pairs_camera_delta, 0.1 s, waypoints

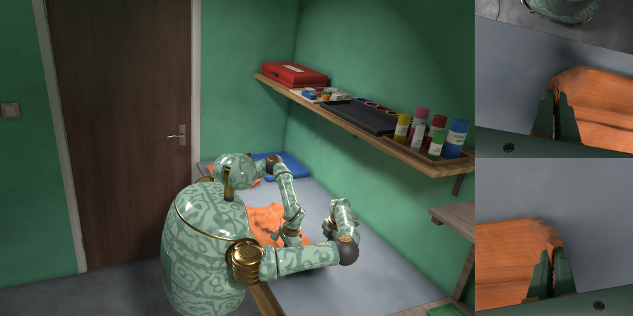R 394 384 1531, -7 88 48, 36 47 -81, 5. L 201 397 1474, -7 87 48, -34 -48 81, 4. Base. Camera 1107, 5 -91 -42

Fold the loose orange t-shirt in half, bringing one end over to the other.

R: position x=-9 y=-57 z=+17 rotation rx=+0.7 ry=+0.1 rz=+0.1 grip=+1 | L: position x=-10 y=-57 z=+16 rotation rx=+0.5 ry=-0.3 rz=-0.1 grip=+1 | base forward=+1 left=+1 turn_left=+0.0
